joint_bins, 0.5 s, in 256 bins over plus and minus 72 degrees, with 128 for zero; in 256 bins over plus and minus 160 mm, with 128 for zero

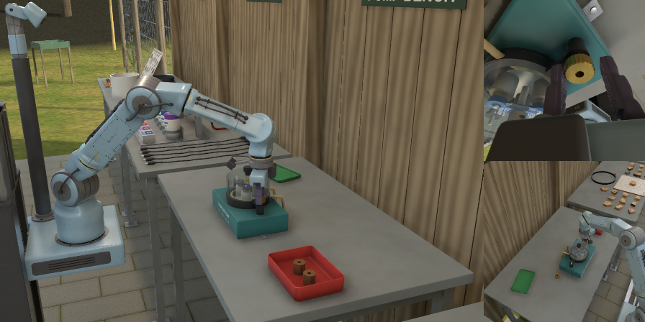R joints 42 39 21 77 -37 79 -14, 571 -295 113, 0 0 -100, -48 -88 0, 35. Torso joints 395. Base. Camera 103 -1548 671, 30 90 -32, 95 -32 -1

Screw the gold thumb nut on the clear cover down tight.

141 128 147 134 116 128 34 125 128 128 128 128
